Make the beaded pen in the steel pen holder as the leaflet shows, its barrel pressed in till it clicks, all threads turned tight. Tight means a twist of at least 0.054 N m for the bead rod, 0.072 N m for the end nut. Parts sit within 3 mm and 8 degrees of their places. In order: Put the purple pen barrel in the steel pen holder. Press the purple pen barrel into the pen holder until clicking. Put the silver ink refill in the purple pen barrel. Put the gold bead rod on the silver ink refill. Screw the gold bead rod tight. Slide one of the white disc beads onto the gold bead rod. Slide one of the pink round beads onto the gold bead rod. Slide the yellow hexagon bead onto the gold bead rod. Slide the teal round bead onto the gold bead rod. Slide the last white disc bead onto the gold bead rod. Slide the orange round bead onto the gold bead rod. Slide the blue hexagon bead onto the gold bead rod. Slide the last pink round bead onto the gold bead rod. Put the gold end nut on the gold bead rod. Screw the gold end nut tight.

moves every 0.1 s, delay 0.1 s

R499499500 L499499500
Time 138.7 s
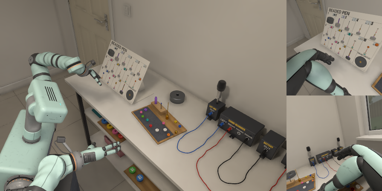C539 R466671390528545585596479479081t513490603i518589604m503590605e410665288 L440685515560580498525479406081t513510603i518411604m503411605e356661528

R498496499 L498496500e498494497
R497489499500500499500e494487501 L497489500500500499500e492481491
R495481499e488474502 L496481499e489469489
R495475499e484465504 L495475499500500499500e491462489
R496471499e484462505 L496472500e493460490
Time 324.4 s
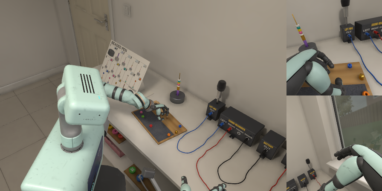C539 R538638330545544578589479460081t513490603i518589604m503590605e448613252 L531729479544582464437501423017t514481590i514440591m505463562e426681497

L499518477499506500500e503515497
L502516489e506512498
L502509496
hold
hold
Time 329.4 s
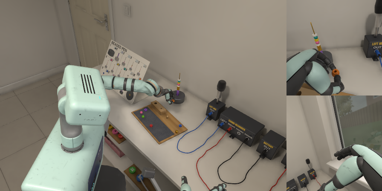C539 R538638330545544578589479460081t513490603i518589604m503590605e448613252 L545714513554582480466499406006t514475591i516450591m506463556e439675501

L507474544501488499500i500504498m500499499
L508475544500488500500t501496498
L508474544500487500500
L507474543501487500500
L507475541501488500500
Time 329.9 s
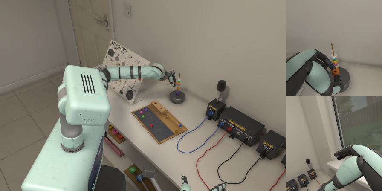C539 R538638330545544578589479460081t513490603i518589604m503590605e448613252 L550701538557582492489499401006t515475590i515450591m506462555e449667503

L506477538501490500500
L504482529501492500500
L502488519502494500500
L501493510
L500496503501499500500t500497499i500503499
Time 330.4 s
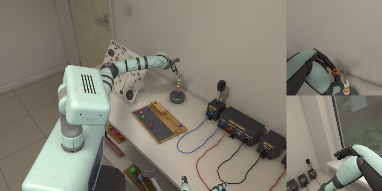C539 R538638330545544578589479460081t513490603i518589604m503590605e448613252 L553694552557582501501500400006t515475590i515450591m506462555e457662503

Lt500498499m500501501
Lm500501502
hold
hold
L498498498
hold
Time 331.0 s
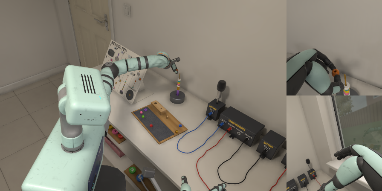C539 R538638330545544578589479460081t513490603i518589604m503590605e448613252 L553694552557582501502500400005t515475590i515450592m506463556e457662503

hold
hold
L507500498e508491499
L514501498e515487498
L512503499e513493498
L506506499
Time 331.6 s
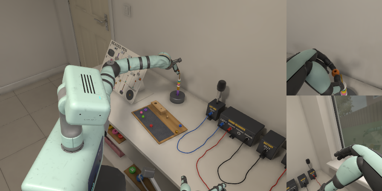C539 R538638330545544578589479460081t513490603i518589604m503590605e448613252 L557695552557582501502500400005t515475590i515450592m506463556e462658503

L501508499
L499510499
L498513499
L498515499
L499515499
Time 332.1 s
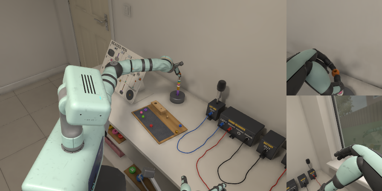C539 R538638330545544578589479460081t513490603i518589604m503590605e448613252 L558702552557582501502500400005t515475590i515450592m506463556e462661503

L499514499
L499508499
hold
hold
hold
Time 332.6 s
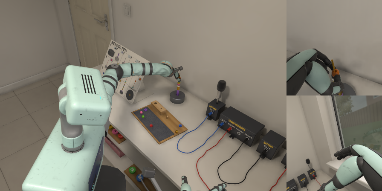C539 R538638330545544578589479460081t513490603i518589604m503590605e448613252 L558707552557582501502500400005t515475590i515450592m506463556e463664503

hold
hold
L498497499
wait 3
Lt500499500i500502499
Lt501500500i500501500
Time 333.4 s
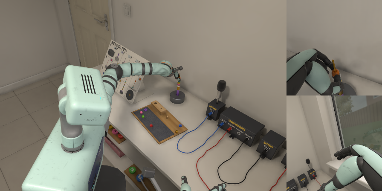C539 R538638330545544578589479460081t513490603i518589604m503590605e448613252 L558707552557582501502500400005t515475590i515450592m506463556e463664503

L499497500t500501500i500499500
Lt500502500i500498500
L499498499t500503500i500498499
Lt499503500i499497499
Lt499506501i499492500m500500502
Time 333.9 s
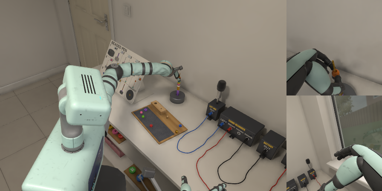C539 R538638330545544578589479460081t513490603i518589604m503590605e448613252 L558707552557582501502500400010t515477591i515448591m506463556e463664503

Lt499504500m500500504
Lm500500504
Lm500500503
L494497499m500500502
L485495499
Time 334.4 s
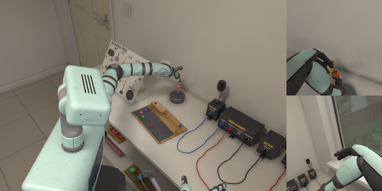C539 R538638330545544578589479460081t513490603i518589604m503590605e448613252 L558707552557582501502500400018t514482591i514440592m506463561e462663503

L480496493500502500500
L480500482500505500500
L485506471500508500500
L492511462500511500500
L497515457499513500500e483509499
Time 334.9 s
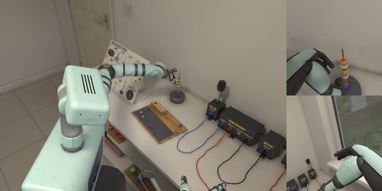C539 R538638330545544578589479460081t513490603i518589604m503590605e448613252 L549708543557582496493500400018t514482591i514440592m506463562e449666503

L498517454499514500500e487507499
L497518453499514500500
L497518454500514500500
L497517454500514500500
L498517453499514500500
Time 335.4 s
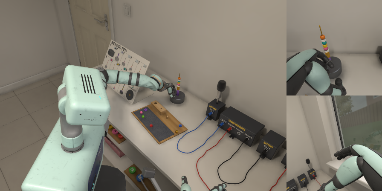C539 R538638330545544578589479460081t513490603i518589604m503590605e448613252 L548719518554582483468501405018t514482591i514440592m506463562e442672502

L498517454499514500500
L498518454499514500500e499510498
L499519458499513500500e502511498
L500520465499511500500e503513498
L502520475500507500500e506516497
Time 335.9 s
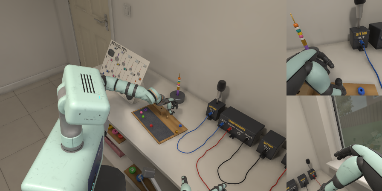C539 R538638330545544578589479460081t513490603i518589604m503590605e448613252 L547729494548582469446500416018t514482591i514440592m506463562e442679501

L504517486
L503511495
L501504499
hold
hold
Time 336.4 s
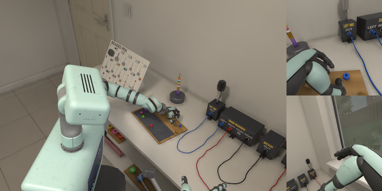C539 R538638330545544578589479460081t513490603i518589604m503590605e448613252 L549736489547582467443500418018t514482591i514440592m506463562e444684500

L504505497
L509512495
L511515495
L510514495
L507511496
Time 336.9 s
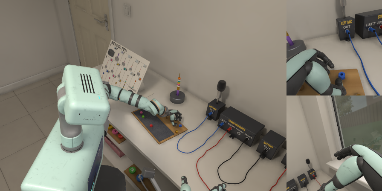C539 R538638330545544578589479460081t513490603i518589604m503590605e448613252 L553742487547582467443500418018t514482591i514440592m506463562e448691498

L504508496
L502503497
hold
hold
Lt500497500i500503500
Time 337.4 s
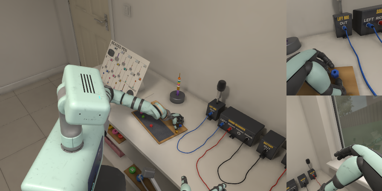C539 R538638330545544578589479460081t513490603i518589604m503590605e448613252 L555745486547582467443500418018t514482591i514440592m506463562e450694497

Lt501495500i501505500
Li501505500
Li501505500
Lt500498500i500505500
Lt500498500i500505500
Lt500497500i500505500
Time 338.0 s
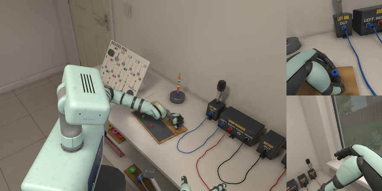C539 R538638330545544578589479460081t513490603i518589604m503590605e448613252 L555745486547582467443500418008t515476591i515448592m506463562e450694497

Lt500497500i501505500
Lt500500499i500501499
Lt500498498i501503497m500500498
Lm500500497
Lt501496499i501504499
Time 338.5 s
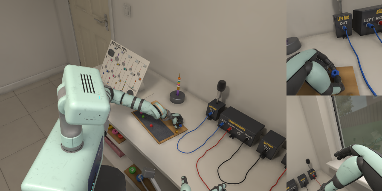C539 R538638330545544578589479460081t513490603i518589604m503590605e448613252 L555745486547582467443500418006t514475590i515451591m506463561e450694497

Lm500500497
hold
Li500504498m500500497
hold
L499494500
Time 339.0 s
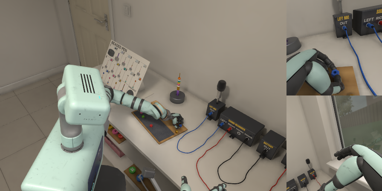C539 R538638330545544578589479460081t513490603i518589604m503590605e448613252 L555745486547582467443500418005t515475591i515451592m506463556e450694497

L499489500m500499498
L499482501
L499477505500498500500e500483507
L498472518500494500500e499478508
L497470530500490500500e498478507
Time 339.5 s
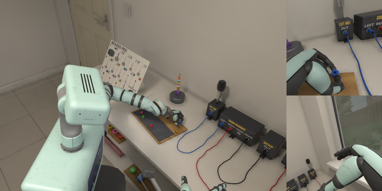C539 R538638330545544578589479460081t513490603i518589604m503590605e448613252 L555737488548582468445500417006t515475591i515451592m506462554e449686500

L497470537500488499500e497478506
L498470540500488500500e498480505
L498470540500488500500e501481504
L497470539500487500500
L497470539501487500500
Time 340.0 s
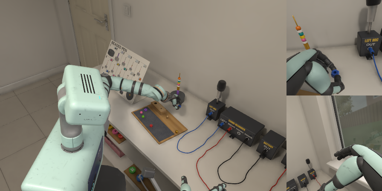C539 R538638330545544578589479460081t513490603i518589604m503590605e448613252 L554722510553582479464499407006t515475591i515451592m506462554e448675502

L497471539501487500500
L498470540501487500500
L498470540501487500500
L497470539501487500500
L497470538501487500500e512485502
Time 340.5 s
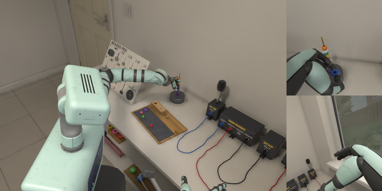C539 R538638330545544578589479460081t513490603i518589604m503590605e448613252 L553706532557582493488499401006t515475591i515451592m506462554e452668503

L498471536501488499500e512483500
L498474533501489499500
L498480525500491500500
L498486517500494500500
L498492508501497500500
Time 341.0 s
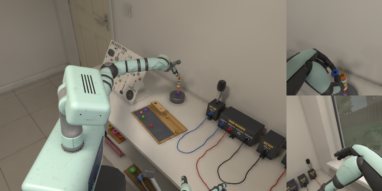C539 R538638330545544578589479460081t513490603i518589604m503590605e448613252 L553694550557582503507499400006t515475591i515451592m506462554e458661503

hold
hold
hold
hold
L506499500
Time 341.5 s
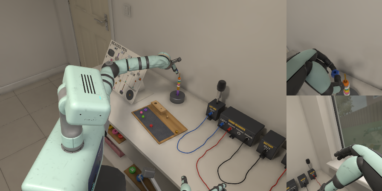C539 R538638330545544578589479460081t513490603i518589604m503590605e448613252 L552693551557582505509500400006t515475591i515451592m506462554e458660503

L513500501
L513502500
L508504500
L503506500
L499508499
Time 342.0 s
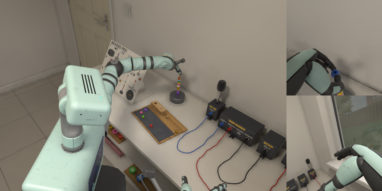C539 R539638330545544578589479460081t513490603i518589604m503590605e448613252 L558696552557582505509500400006t515475591i515451592m506462554e464658502

L498510499
L499510499
L499511499
L499511498
L499505499
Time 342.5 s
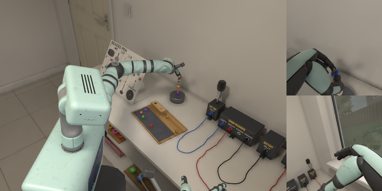C539 R538638330545544578589479460081t513490603i518589604m503590605e448613252 L558703552557582505509500400006t515475591i515451592m506462554e464661502

L498500499
hold
hold
Lt500498499i501503498
Lt500499500i500501500
Lt500501500i500499500
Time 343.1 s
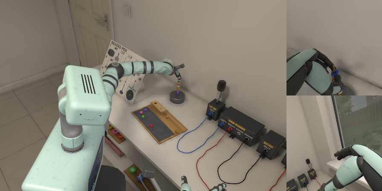C539 R538638330545544578589479460081t513490603i518589604m503590605e448613252 L558704552557582505509500400006t515475591i515451592m506462554e464662503

Lt500502500i500499500
Lt500502500i500498500
Lt500503500i500498500
Lt499505500i499493500m500500501
Lt499506500i499491499m500501504
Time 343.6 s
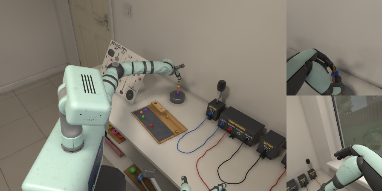C539 R538638330545544578589479460081t513490603i518589604m503590605e448613252 L558704552557582505509500400011t515478591i515448592m506462554e464662503

Lt499502500i499493499m500501506
Lm500501506
L497497499
L489495498
L480492496m500500501e482493502
